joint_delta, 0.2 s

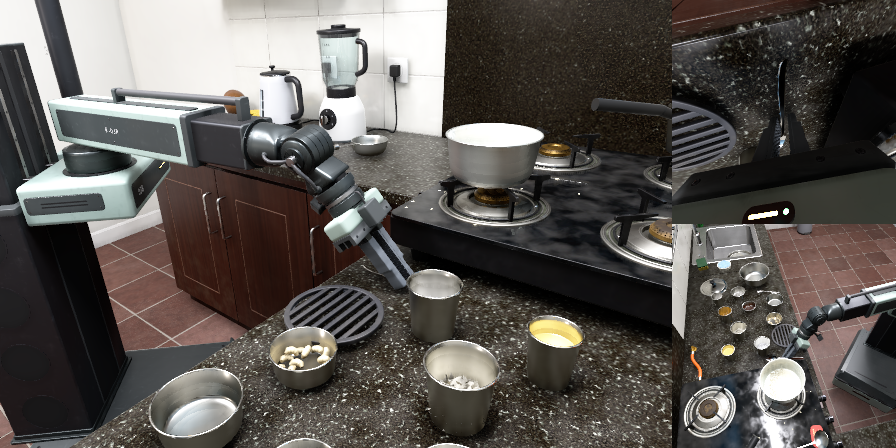R joints 39 104 10 -55 1, 673 -458 21, 54 -26 -80, 63 75 18, 14. Torso joints 567. Camera 527 -1128 429, 6 91 -41, 100 -9 -5

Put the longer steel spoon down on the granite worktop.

R500500500500500508
